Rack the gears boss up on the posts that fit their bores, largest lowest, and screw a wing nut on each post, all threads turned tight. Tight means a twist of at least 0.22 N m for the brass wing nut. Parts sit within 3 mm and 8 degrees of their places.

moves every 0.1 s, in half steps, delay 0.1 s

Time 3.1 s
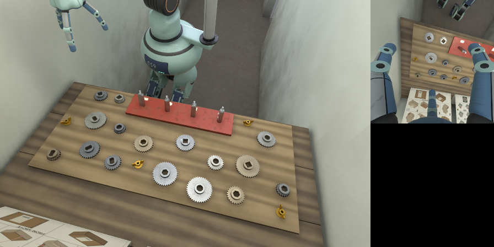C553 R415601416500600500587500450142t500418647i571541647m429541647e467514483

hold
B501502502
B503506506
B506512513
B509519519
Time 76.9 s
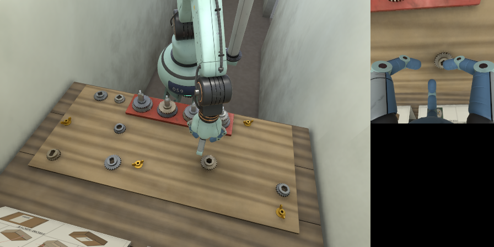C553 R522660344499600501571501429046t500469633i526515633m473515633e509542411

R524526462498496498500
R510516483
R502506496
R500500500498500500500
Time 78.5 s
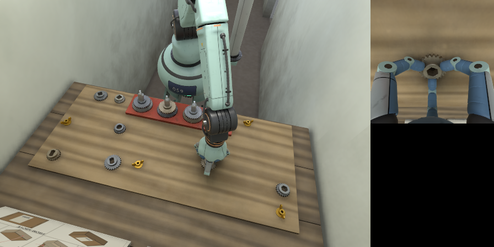C553 R525677339500600500572500431032t500476633i522513633m480512633e512552400

Rt500504496i491495494m508495494
Rt500510493i483490489m515491489
Ri484491490
Ri486492491m514493491
hold
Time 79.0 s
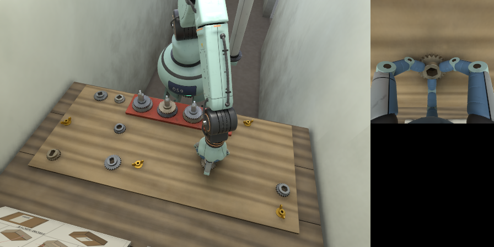C553 R525678339500600500572500430029t500476631i520511631m481510632e512552400

hold
hold
R500498498
hold
R500498500
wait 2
R495478508
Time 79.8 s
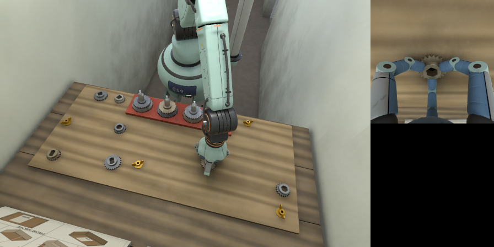C553 R525678339500600500572500430029t500476631i520511631m481510632e512552400

R488456519
R469446547500502500500
R450448575500506500500t500510495i485491491m515492491
R436448592500508500500t500512494i483490489m517491489
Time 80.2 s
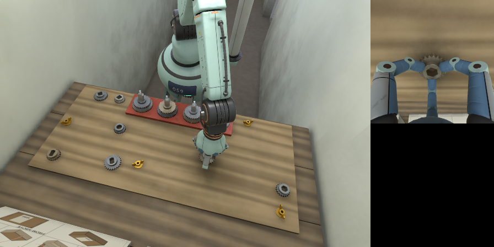C553 R521669346500600499571500430029t500477631i520511631m482510632e508543411

R433452597502508500500t500513493i481489487m518490487
R433454599502508500500t500514492i480489486m519490486
R431454601502508500500
R431454601502510502500
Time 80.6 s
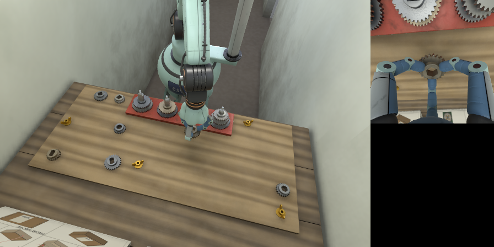C553 R506658367501600499567499426029t500477632i520511632m482510632e502531432

R431454599502510502500
R431464599502508500500
R435476595502506500500
R450492573502506502500
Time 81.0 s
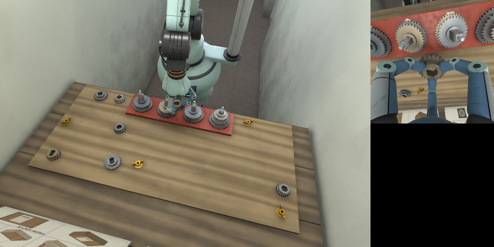C553 R490649391501600499562499421029t500477632i520511632m482510632e502525453

R466506549
R483508522
R495502508
hold
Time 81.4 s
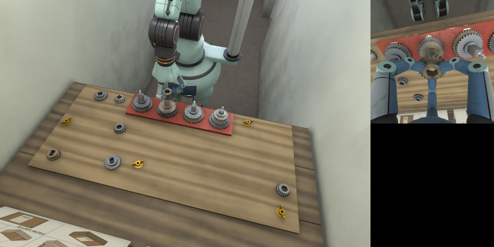C553 R486650397500600499560499420029t500477632i520511632m482510632e503525457

hold
hold
hold
R498500500
hold
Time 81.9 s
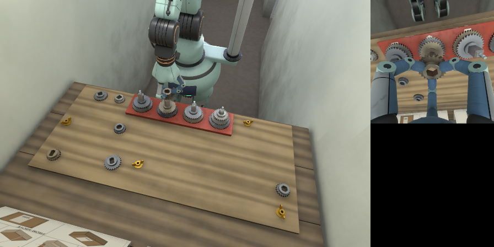C553 R485650397500600500560500420029t500477632i520511632m482510632e503525457

R500500500
hold
hold
R500512500
R498524500
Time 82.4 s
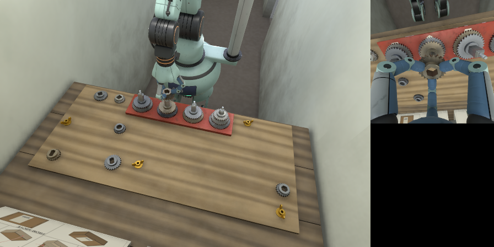C553 R485651397500600500560500420029t500477632i520511632m482510632e503525456

R498528500
R500528500
R502530500
R500532500
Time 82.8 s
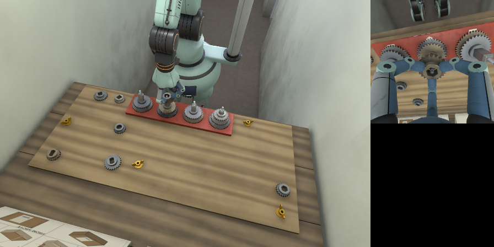C553 R485658397500600500560500420029t500477632i520511632m482510632e501526449

R500536500i481488486
R500536500
R500522500
hold
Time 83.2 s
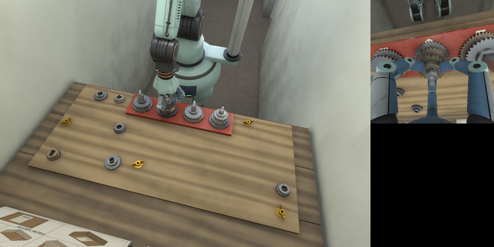C553 R485665397500600500560500420029t500477632i520511632m482510632e499528442

hold
hold
Rt500507496i489493494m510494494
Rt500500501i499500500m501500500
R500498502t500498500i502501500m498501500
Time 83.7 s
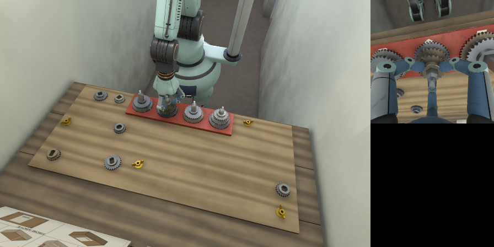C553 R485665397500600500560500420029t500476632i520511632m482510632e499528442

R500492500t500496500i503502500m497502500
R500474500t500492501i506503500m493504500
R498454498t500493500i506504500m493505500
R493434493500502500500t500497500i504503500m495503500
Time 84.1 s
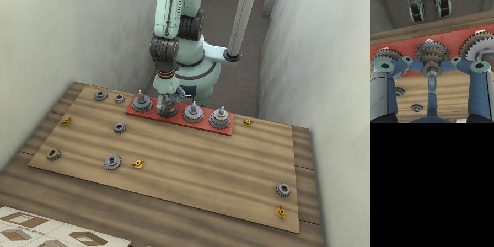C553 R485661397500600500560500420040t500470633i524513632m477513632e500526448

R486428482i501501500
R468446458502506500500
R451476436502510500500
R435504416500514498500
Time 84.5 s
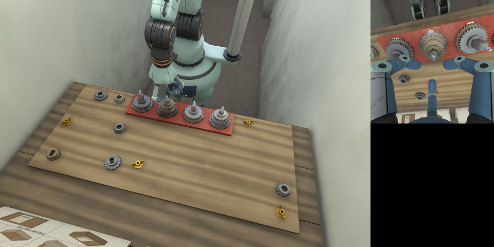C553 R479648389500600500557500418046t500469632i527515632m473515632e501526450

R428520408500516500500
R424528405500518500500
R424532405498520502500
R426532405498520502500
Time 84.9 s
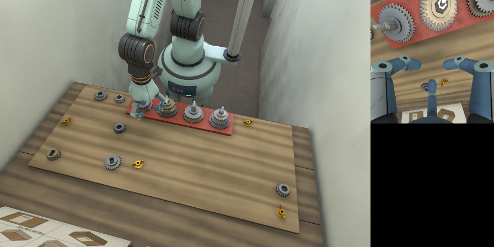C553 R465652371501600501547500412046t500469632i527515632m473515632e491533429

R426532403498520502500
R424534403498518502500
R426534405498518502500
R433536414498514502500
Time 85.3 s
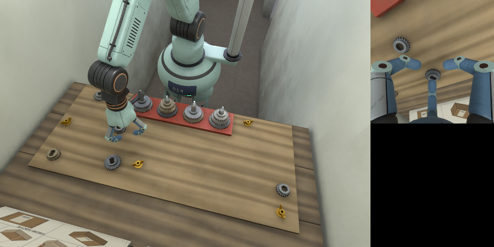C553 R448660351500600501534500406046t500469632i527515632m473515632e481546411

R443538429498510502500
R463542454498506502500
R483542476498504500500
R497526492
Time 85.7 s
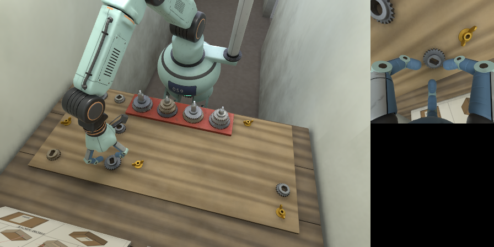C553 R438668339500600501528500404046t500469632i527515632m473515632e474558402

R500510498
hold
hold
R504514502
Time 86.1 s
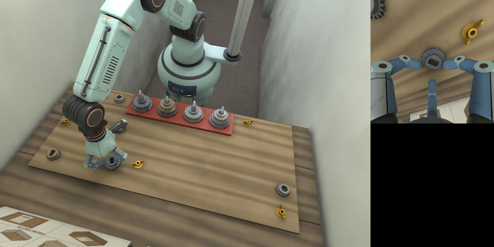C553 R438670338500600500527500404046t500469632i527515632m473515632e474558401

R506530503t500504500i496498500m504498500
R506536501
R502532500m504498500
R500518500t500505500i496498500m504498500
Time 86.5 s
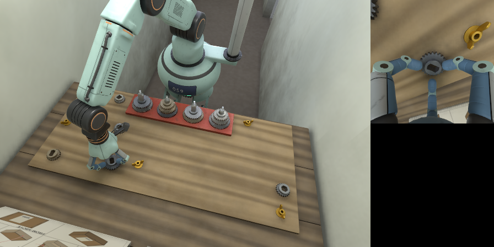C553 R439676338500600500527500404039t500472632i524514632m476514632e473561399

Ri496498500m504498500
Ri499499500m504498500
Rt500503500i501500500m504498500
Rt500503498i493496496m507496496
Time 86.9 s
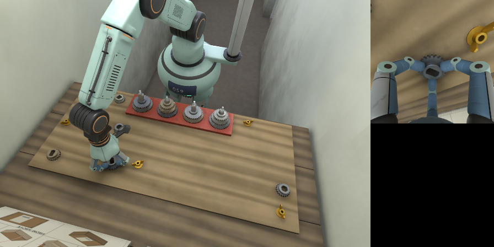C553 R439678338500600500527500404032t500476632i522513633m480512633e473561399

Rt500508495i485492491m512492491
Rt500509494i484491490m513492490
Ri486492491
R500496500m513493492
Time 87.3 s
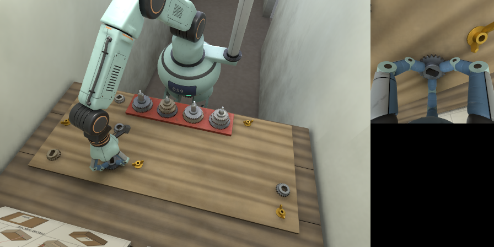C553 R439678338500600500527500404029t500477632i520512631m481511631e473561399

R503476508500498502500i486492492
R506456523500492502500
R516446554500480500500
R525446585500468500500t500510494i485491490m515492490
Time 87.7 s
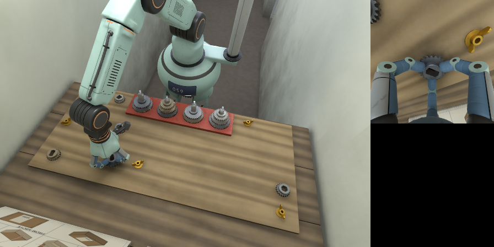C553 R440671344500600500534500406029t500477632i520511631m481511631e476554405

R531448602500458500500t500512493i483490488m517491488
R532450610502450500500t500513492i481489487m518490487
R532452612502444500500
R534452614502442500500
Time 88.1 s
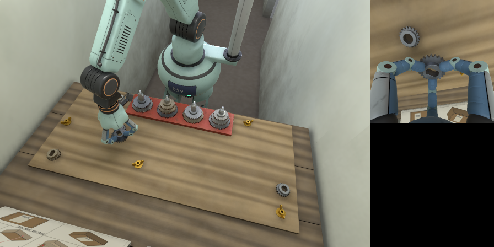C553 R447660367499600499565499424029t500477632i520511631m481511631e484538422

R534452614502442500500
R532456612504444500500
R532464610504448500500
R533476606502454498500
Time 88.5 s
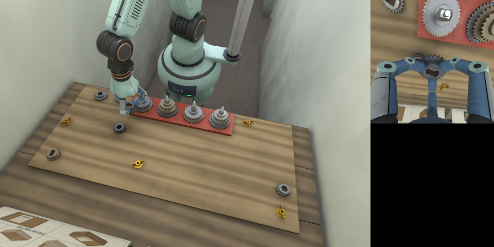C553 R454650391499600499590500456029t500477632i521511631m481511631e495528442

R525494583502466498500
R516508556502480500500
R507508527502490500500
R501502508
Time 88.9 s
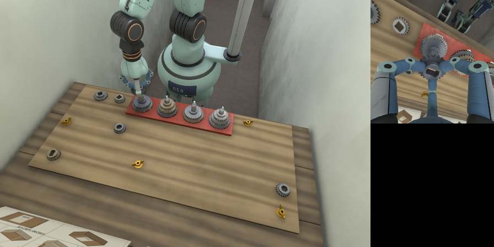C553 R458650404500600499596500472029t500477632i521511631m481511631e501526450

hold
hold
R500510498500504500500
R500522498500506500500
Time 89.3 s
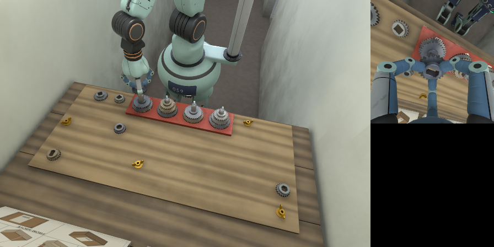C553 R458651404500600500596500471029t500477632i521511631m481511631e500526449

R500528498500506500500
R500528500
R500530500
R500532500
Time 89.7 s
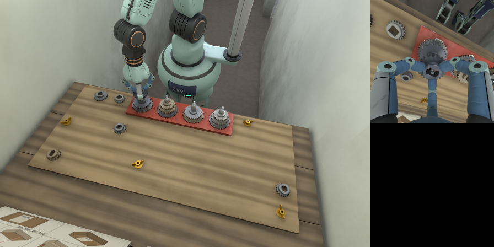C553 R458658404500600500595500469029t500477632i521511631m481511631e496527445

R500536500
R500534500
R500520500
hold
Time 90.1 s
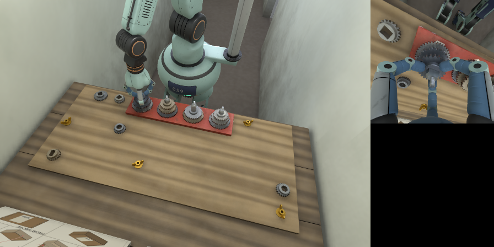C553 R458665404500600500595500469029t500477632i521511631m481511631e492529439

hold
hold
Rt500507496i489495494m509494494
Rt500499500i499500500m501500500
R500498500t500498500i502501500m498501500
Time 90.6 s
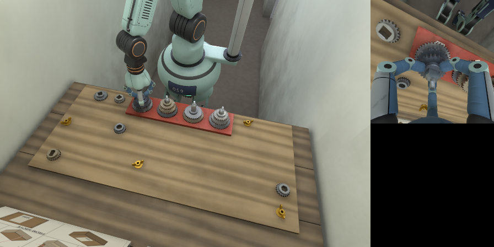C553 R458665404500600500595500469029t500477632i520511632m481511631e492529439

R500492500t500496500i504502500m497502500
R500474502t500493501i506503500m494504500
R498452502t500494500i506504500m493504500
R489432505i503502501m495503501
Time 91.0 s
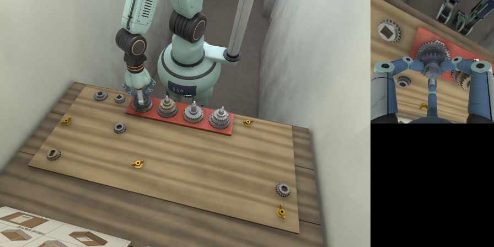C553 R458661404500600500595500469040t500471632i525514632m477514632e496527444

R475426507t500499500
R448450516502502500500
R419482523502506500500
R398514529502508498500
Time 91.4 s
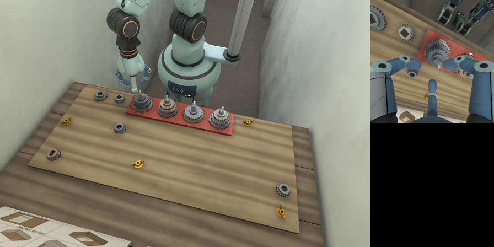C553 R450648407500600500595500468046t500469632i527515633m473516633e498526448

R388536532500508500500
R386548534500508502500
R388552534500508502500
R396554531502506502500
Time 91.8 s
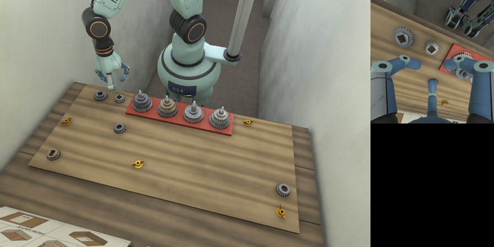C553 R426656414501600500592499462046t500469632i527515633m473516633e480532439

R411556526502504502500
R442554518
R471548509
R492528501
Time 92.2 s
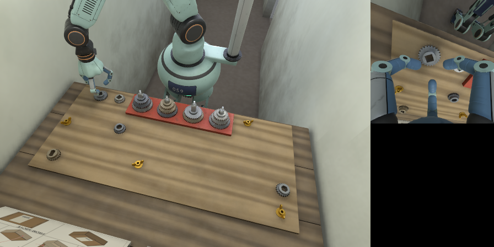C553 R410667419501600500591499460046t500469632i527515633m473516633e465539435

hold
hold
R500500500
R500504500
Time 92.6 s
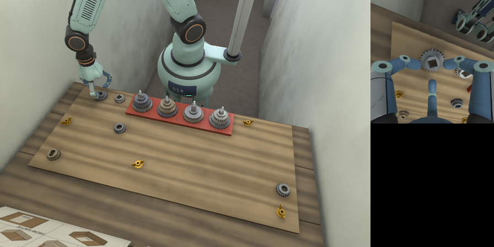C553 R410670419500600500592500460046t500469632i527515633m473516633e465540435

R500518500
R500530498t500504500i495498500m504497500
R498536498
R498532500t500503500i495498500m504497500
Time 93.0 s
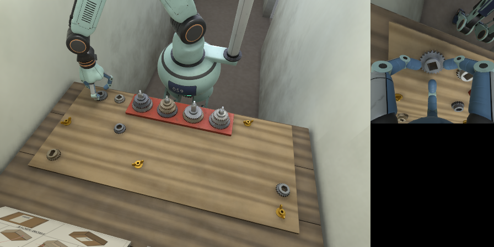C553 R410675419500600500592500460040t500472632i524514633m476514633e461542433

R500518500t500505500i496497500m504498500
Rt500505500i500499500m504498500
Ri501500500m504498500
R500502500500502500500t500498500i501501500m504498500
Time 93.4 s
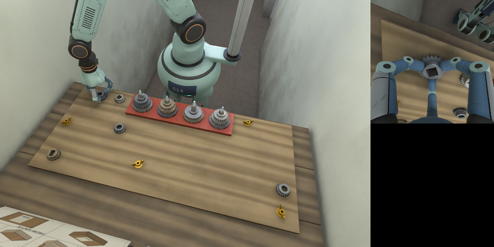C553 R410677419500600500592500460033t500476633i522512633m479512633e460543432

Rt500501498i494497497m504497497
Rt500508495i486492492m511493493
Rt500514492i480489486m518490486
Rt500515492i480489486m519490486
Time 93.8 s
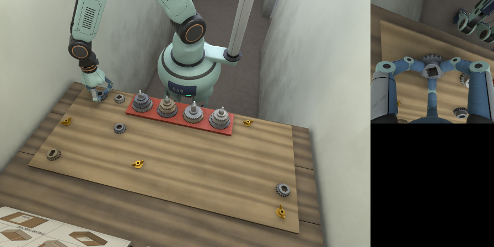C553 R410678419500600500591500459029t500476632i520511631m481510631e460543432

R500494500
R506478499
R519458496500502500500i481488486
R548440487500506500500
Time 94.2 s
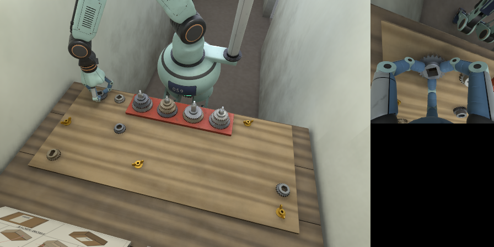C553 R411673418500600500591500458029t500476632i520512632m482510631e464541433

R577432480500510500500
R597432474500512500500
R602436473500514500500
R604438473498516498500
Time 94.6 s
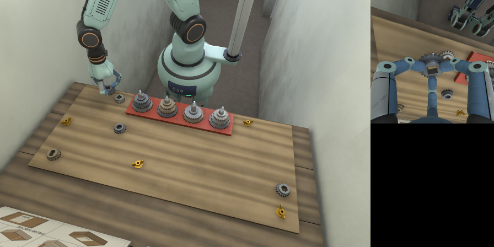C553 R430659413499600500587501451029t500476632i520512632m483510631e484531439

R606440473498518498500
R612456470500520498500
R616474468500522498500
R618488467500524498500
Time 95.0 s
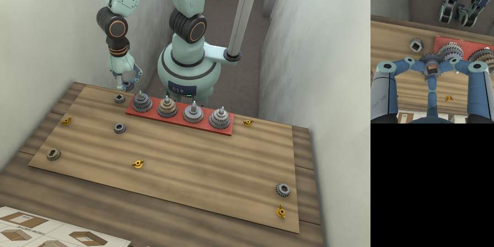C553 R451650407499600500580501440028t500476633i520512632m483510631e501526450

R620496467498524496500
R620498467498524496500
R620500467498524498500t500515490m517490488
R620500467498522498500
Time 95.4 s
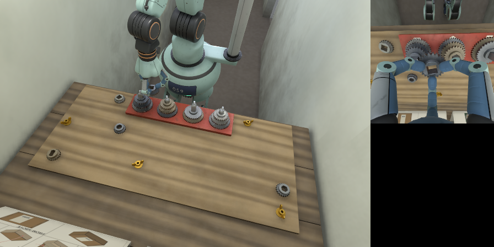C553 R480649399498600500566501425028t500476633i520512632m482510631e504525458

R620500467500520496500
R616500467500518496500
R608502470498514496500
R583508477498510498500
